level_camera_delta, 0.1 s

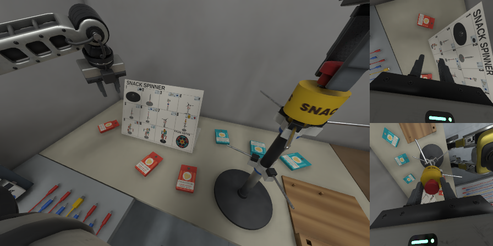R 212 59 178, 0 100 1, -45 0 -89, 43. L -271 201 421, -27 91 32, 77 0 64, 36. Base. Head 20 40. Camera 504, 0 64 77, 100 0 0

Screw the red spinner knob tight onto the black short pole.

R500500500500491500500 L500500500 B500500500
